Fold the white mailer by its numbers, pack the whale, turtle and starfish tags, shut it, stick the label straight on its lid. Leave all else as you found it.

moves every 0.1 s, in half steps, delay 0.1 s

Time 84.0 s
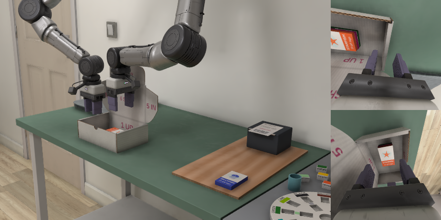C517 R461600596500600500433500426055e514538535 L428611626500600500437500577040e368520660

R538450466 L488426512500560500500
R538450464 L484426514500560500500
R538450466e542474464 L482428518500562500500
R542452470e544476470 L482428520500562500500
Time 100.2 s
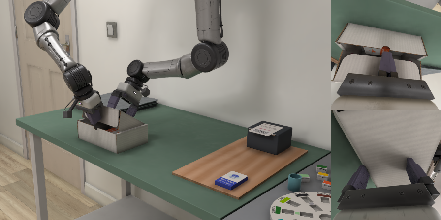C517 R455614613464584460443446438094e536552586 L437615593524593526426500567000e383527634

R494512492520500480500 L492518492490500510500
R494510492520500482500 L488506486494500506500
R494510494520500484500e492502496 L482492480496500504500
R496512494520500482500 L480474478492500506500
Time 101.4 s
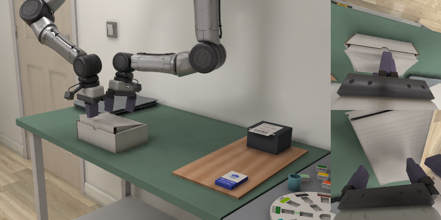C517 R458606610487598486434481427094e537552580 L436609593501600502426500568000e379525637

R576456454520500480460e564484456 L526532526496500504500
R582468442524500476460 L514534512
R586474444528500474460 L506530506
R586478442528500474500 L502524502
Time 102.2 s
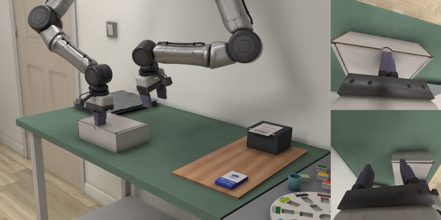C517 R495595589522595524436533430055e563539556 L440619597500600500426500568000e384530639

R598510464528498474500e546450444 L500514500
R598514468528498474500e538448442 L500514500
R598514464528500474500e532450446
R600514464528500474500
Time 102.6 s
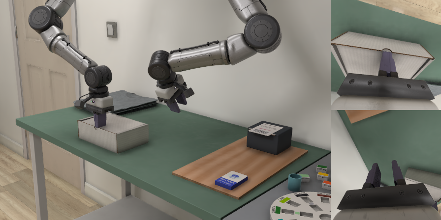C517 R516598581538582543445558439030e572528544 L440619597500600501426500567000e385530639

R600514468528500474500
R600512466528500474500
R598512464526500474500e520474488
R598514466526500474500e516482494
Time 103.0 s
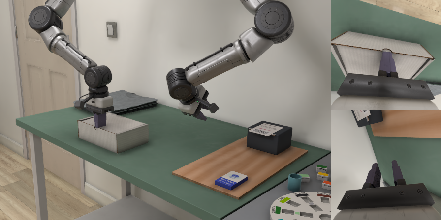C517 R538601574552562559459578453030e577521539 L440619597501600501426500567000e385530639

R598516468528500476500e508490496
R598520472528500476500
R598526478528500474500
R588536490528502474500
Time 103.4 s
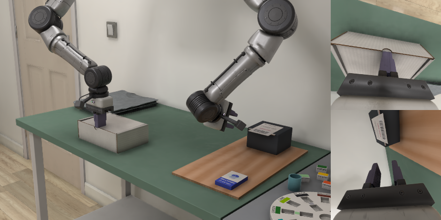C517 R559606568561538570475593472030e577521539 L440619597501600501426500567000e385530639

R574540498526502476500
R556536504518500482500
R542530506510500490500
R522518504504502496500
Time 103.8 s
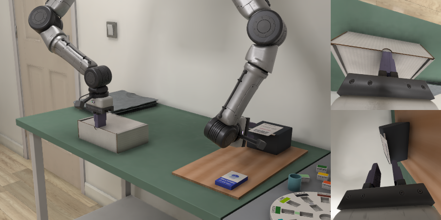C517 R572613568564518574488598486030e571529543 L440619597501600501426500567000e385530639

hold
hold
R502500498
hold
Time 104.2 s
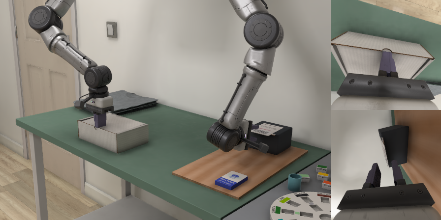C517 R573614569565518574488598487030e570529544 L440619597501600501426500567000e385530639

R504500502 L500510500
R516504518 L500498502
R530508532 L500480504
R532508536e516502522 L498458514
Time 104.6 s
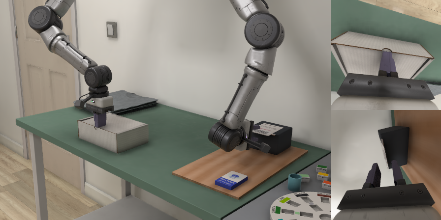C517 R576615572565518574488598487030e571529545 L440618597500600501426500568000e384530639

R524506528500498500470 L492446528
R512504516 L486460554
L484480574
L484492576e476494560
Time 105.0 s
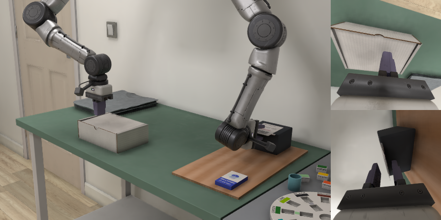C517 R579616576564518574489598487027e573530548 L438609608500600500426500568000e376526647

R500500500 L488496564
L492498548
L494500532
L496500516
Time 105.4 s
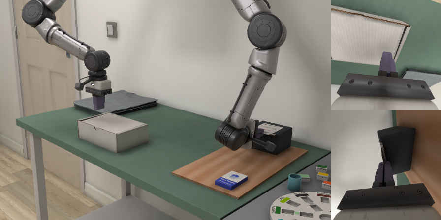C517 R579615576565517575489599487000e573529548 L435609619500600500426500568000e373525656

hold
L498500500
hold
R500502498
R494486494
R486468488
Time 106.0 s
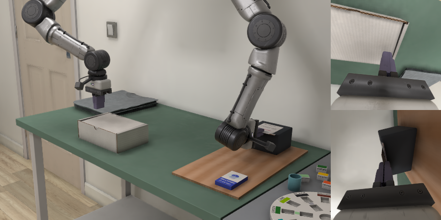C517 R579615576565517575489599487000e574529547 L435609620500600500426500568000e373525656

R470448480 L500500498
R454438482500496500500e514460458
R428446488502480500500e504470462
R404460494504466500500e490486472
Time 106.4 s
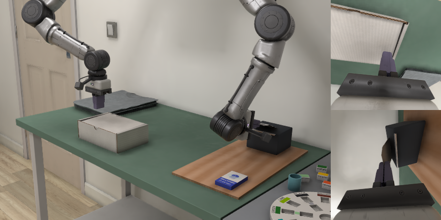C517 R572604572563518576489598486000e577521540 L435609620500600500426500568000e373525656

R392480500504458500500e478504482
R390494506504456500500
R388500508504456500500
R388500508506458500500
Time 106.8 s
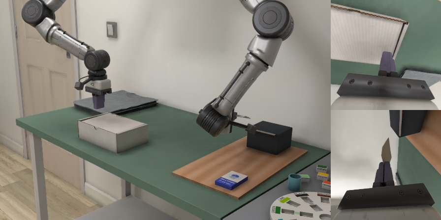C517 R549600573537516592493599486000e573523538 L435609619500600500426500568000e373525656

R390500506506458500500e472522500
R390502506504458500500e474520500
R390500506502458500500e478522510
R388500508504456500500
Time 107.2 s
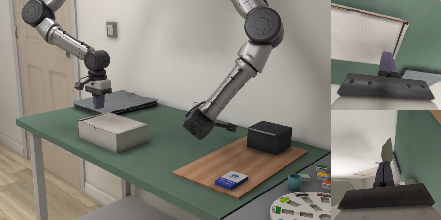C517 R524600574507513599497599488000e567528539 L435609619500600500426500568000e373525656

R392500510504456500500
R392502508504458500500e478522516
R390502510504458500500e476520512
R390502514502458500500
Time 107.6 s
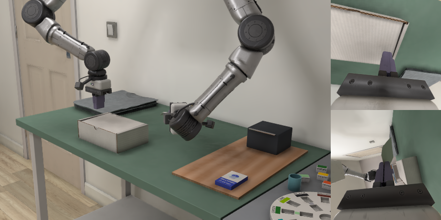C517 R500600575475510596501600490000e562533543 L435609620500600500426500568000e373525656

R396504526502458500500
R400508540504458500500
R404512554504456502500
R412514564502458502500
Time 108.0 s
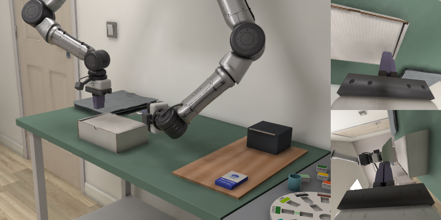C517 R478601582447507584503600494000e558540553 L435609619500600500426500568000e373525656

R426516566502462500500
R438514560502468500500
R452512548500482500500
R466508534
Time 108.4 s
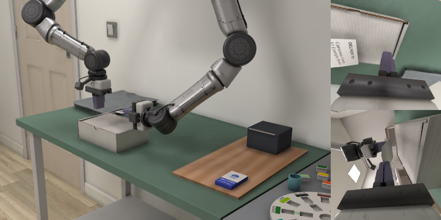C517 R462604595427505568504600497000e554546567 L435609620500600500426500568000e373525656

R480504516
R494502506
hold
hold
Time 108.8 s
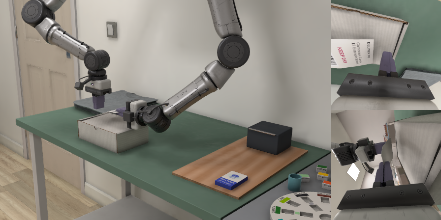C517 R458605598426505567504600496000e552547568 L435609619500600500426500568000e373525656

R500518500496500494500 L516500486
R500536500490500488500 L534502470
R502540498490500488500 L546508456
R502536500492500492500 L548516454
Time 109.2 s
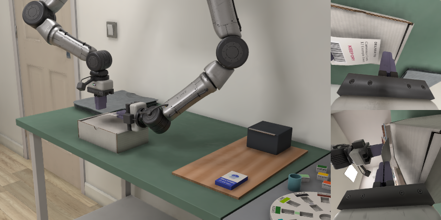C517 R458610598427512567509599492000e551548568 L440609615500600500426500568000e377528650

R500528502494500494500 L546526460e546528464
R498520500 L538532466e544526474
R500512498498500498500 L524532478
L510528488
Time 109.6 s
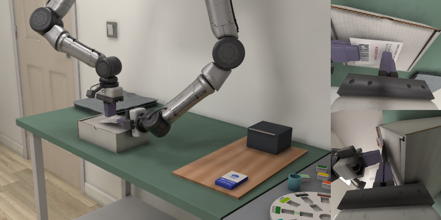C517 R459616598427517567513599489000e548548569 L449615607500600500426500568000e386533643

L504524498
L498516504
L484512516
L468512530
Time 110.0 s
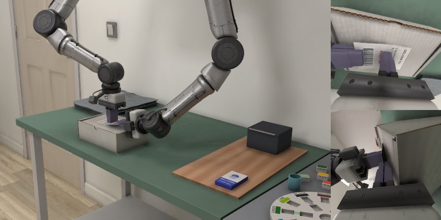C517 R459616598428519566514598487000e548548569 L450618606500600500426501568000e387533644

L454512544
R502496498502500502513 L456510542
L472506526
hold
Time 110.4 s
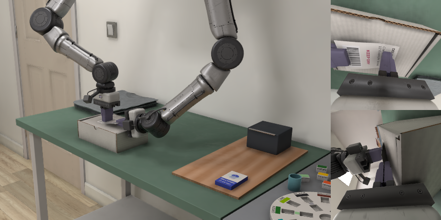C517 R458616598427517567513598488000e548548569 L443619613501600499426501568000e382531649

hold
hold
hold
hold
R502500500
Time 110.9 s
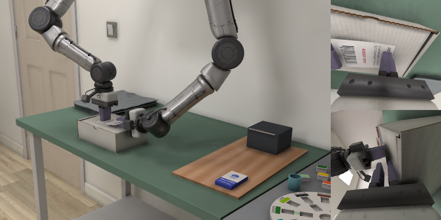C517 R458615598427517567513599489013e548548569 L442619613501600500426500568000e381531649

R502498500
hold
hold
hold
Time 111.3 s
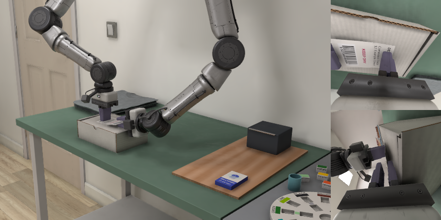C517 R459615598427517567513598488013e549548568 L442619613500600500426500568000e381531649

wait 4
R514496486498500498500
R530496472498500496487
R538500466496500496500
R532504472
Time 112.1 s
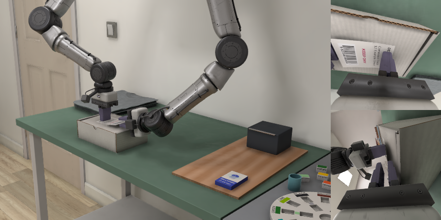C517 R463615594428520566515598487013e553546565 L442619613500600500426500568000e381531649

R522514482
R512524492 L500506500
R502518500 L514506488
L528506474e526516482
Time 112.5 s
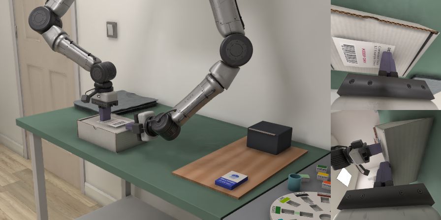C517 R467617591428520566515598487000e553546565 L442619613500600501426499568000e382531648

R500508500 L544506460
L548506458
L548506458
L546506458
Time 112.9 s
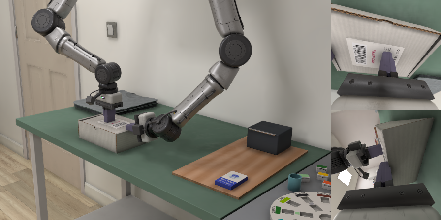C517 R467617590428519566514598487000e553546565 L449619607499600501426499567000e388534642

L544506460
L538506464
L540506466
L542506462e540514478
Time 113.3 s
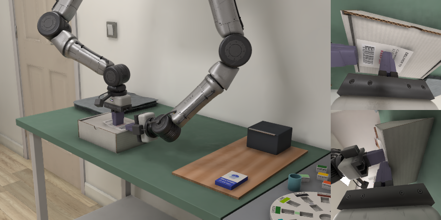C517 R467617590428519566514598487000e553546565 L457619600499600501426498567000e395536635

L532506472
hold
hold
R500500504 L500488500
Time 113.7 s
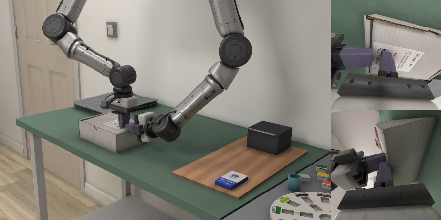C517 R467617590428519567514598487000e553546565 L462619595500600501426499567000e399537633

R502488502 L498470502
R508470498 L486448510
R512458490498500498540 L472436518500500500540
R518454482498500498540 L450442530500500500540
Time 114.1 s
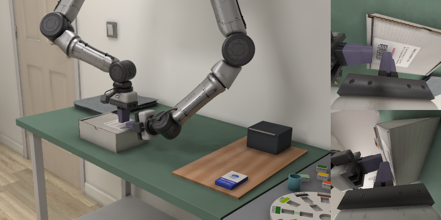C517 R468613590428521566515598486000e559543562 L460611596500600500426500567000e392534634

R522452478500500500540 L430454546500500500540e426468548
R528456476502500502540 L420460554500500500540e424464560
R532462472502500502540 L420462554500500500540e428458560
R534462466500500500540 L422462552500500500540e432452562
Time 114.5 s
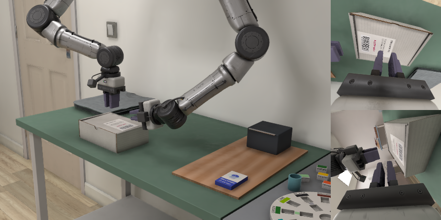C517 R474603585428521566516598486019e568537556 L446600606500600500426500568026e376526645

R534462468500500500540 L422462552502500500540e438450564
R534464472500500500540e532464470 L426464550502500500540
R530468474500500500540e526464462 L432468546500500500540
R524474476500500500540e520470470 L444474536500500500536
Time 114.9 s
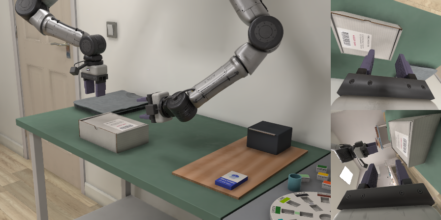C517 R481595578428521566516598486055e575529549 L429592617500600500426500567062e364515659

R518480482500500502534e516480484 L458480528
R510488490 L478490516
hold
hold
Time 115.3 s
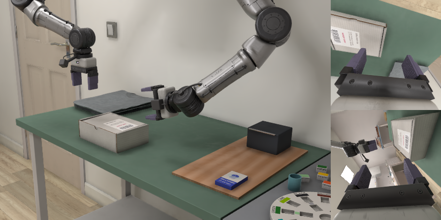C517 R484591575428521566515598486091e577526547 L422589622500600500426500567094e360510665

L500500500
R498502502500500498460 L500502500500500502460
R494504506498500496460 L504506500500500502460
R488506510494500494460 L510512498500500500460
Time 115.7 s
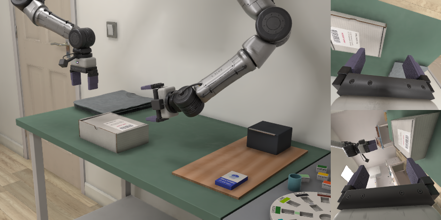C517 R484591575428522566516598486093e577526547 L422589621499600500426500567094e361511664

R480512518492500494500 L518520498500502500460
R474516524492500492460 L524528496500502500460
R468520532494502492460 L530534496500500500460
R462522536494502492460 L532538494500500500460
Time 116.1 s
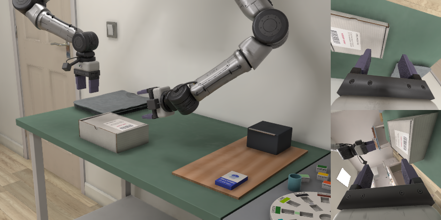C517 R479594579430529565521596480062e573529546 L426594621500600500427500568059e364516661

R460526536492500492460 L532540494500500500460
R464530534492500492460 L532542494500500500460
R468538528492500492460 L530546496500500500464
R472546524492500492500 L524546496
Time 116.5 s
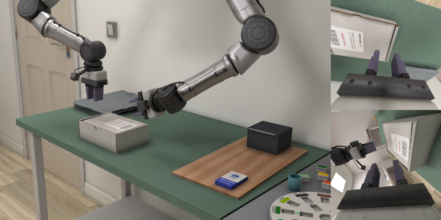C517 R471600587432536564527593475026e565534547 L433603620499600500427499568023e371523657

R480550520494502492500 L518548498500502500500
R486550514494502492500 L512546498e524524500
R490544508492500492500 L506540500
R494534506492500492500 L504532500
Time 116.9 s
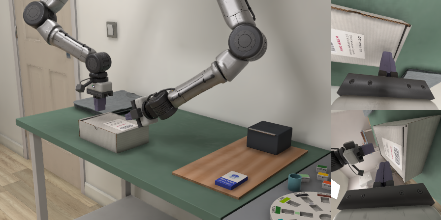C517 R467611591435543562532590470000e558539550 L437613619499600500427499569000e376528656

R496524504492502492500 L500522500
R498516502494502494500 L500514498
R498512500496500496500 L500512500
R500512502 L500512500
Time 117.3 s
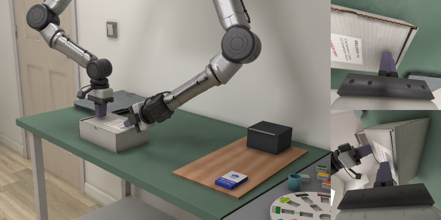C517 R466616591437549560536587466000e555540548 L437618619499600500427499569000e378529655

R500512500 L500510500
R500510500 L500508500
R494506504 L500508500
R488506512
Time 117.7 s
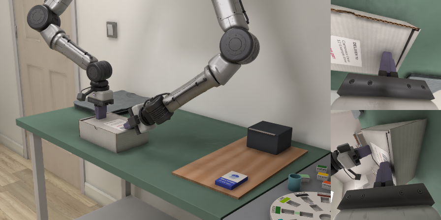C517 R466617592438550560536587466000e554540549 L437619619499600500427499569000e378529655

R480506518
R474506524 L500508500498502500500
R468506530
R466506534
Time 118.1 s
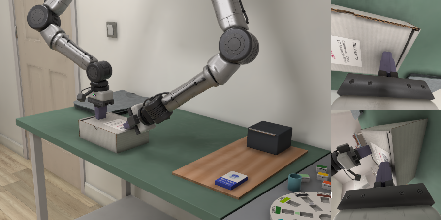C517 R465617592439551560537586465000e552541548 L437619619499600501427499569000e378529655

R466506534
R472506532
R480506524
hold
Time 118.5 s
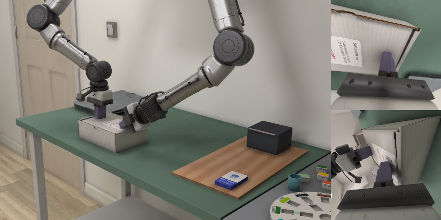C517 R461617596439551560537586465000e549542549 L436619619499600501427499569000e378529655

R488506516
hold
R490504514 L504504498
R496490510 L504492498
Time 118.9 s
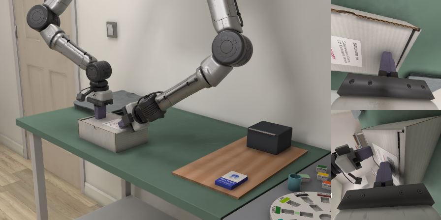C517 R460617596438551560537586465000e549542549 L436619619499600501427499569000e378529655

R504470502 L504474498498500498540
R520448480 L496450500498500500540
R536436460500500500540 L486434500498500500540e470472516
R550434448500500500540 L472428504500502500540e462462524
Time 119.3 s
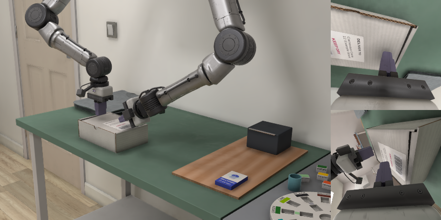C517 R463609594438550560537586465000e554536540 L436611619500600500427500569000e373526657

R562440444500500500540 L460426510500502500540
R564446440500500502540 L456428510500500500540
R560452444500500502540 L456436510500500500540
R550460454500500500540 L462448510500500500540
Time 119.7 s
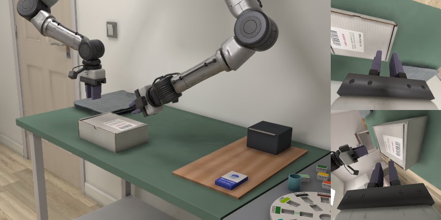C517 R475597582437550560536586465025e568523533 L428596621500600500428500569032e364515662

R538468464502500500540 L470462508502500500540
R520482480502500500540 L484480504502500500540
R506496494500500500540 L494494500500500500540
R498500500500500502537
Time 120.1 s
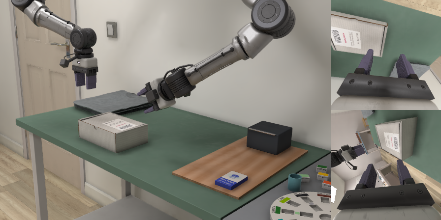C517 R482591576438550560537586466061e573517531 L423589622500600500428500569068e361510664

hold
hold
hold
hold
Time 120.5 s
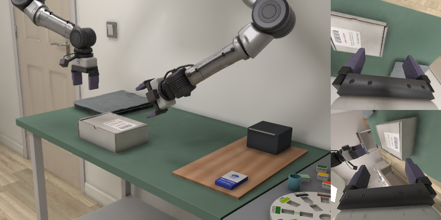C517 R482591576437550560536587466094e573518531 L423589622500600500428500569094e361510664

R500502500
R502502498
hold
hold
hold
